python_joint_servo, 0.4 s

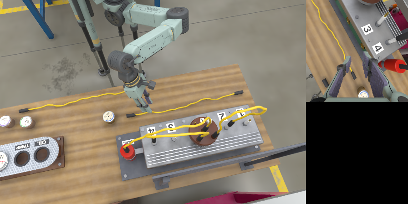R joints -29 108 71 101 95 104 -111, 745 -169 190, 42 12 -90, 60 -78 18, 32. Torso joints 567. Base. Camera 1036 -333 1022, -32 21 -92, 57 82 -1
arm.servo_j([-0.501, 1.890, 1.236, 1.763, 1.652, 1.824, -1.938])
arm.gripper.move(0.032)
torso.move(0.567)
base.move(0.000, 0.000, 0.000)

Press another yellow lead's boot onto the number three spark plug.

arm.servo_j([-0.467, 1.787, 1.306, 1.713, 1.379, 1.737, -2.269])
